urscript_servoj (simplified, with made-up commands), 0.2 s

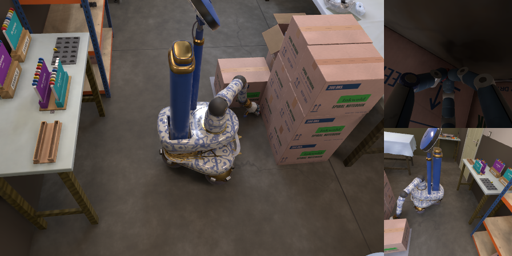R joints -53 96 -5 65 -113 28 67, 536 375 44, 67 7 -74, -11 99 -1, 0, tips 0 -9 146, 6 5 145, -5 4 145. Torso joints 32. Base. Camera -305 -1096 1915, 12 58 -80, 99 -12 6
servoj([-0.9239, 1.6713, -0.0944, 1.1427, -1.9740, 0.4841, 1.1711])
rq_move(255)
set_thumb([0.000, -0.009, 0.146])
set_index([0.006, 0.005, 0.145])
set_middle([-0.005, 0.004, 0.145])
set_torso([0.032])
set_base([0.000, 0.000, 0.0000])

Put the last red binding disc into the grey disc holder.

servoj([-0.9515, 1.6187, -0.1068, 1.2368, -2.0184, 0.4955, 1.2508])
rq_move(229)
set_thumb([0.000, 0.010, 0.133])
set_index([-0.014, -0.012, 0.128])
set_middle([0.013, -0.013, 0.129])
set_torso([0.030])
set_base([0.000, 0.000, 0.0002])
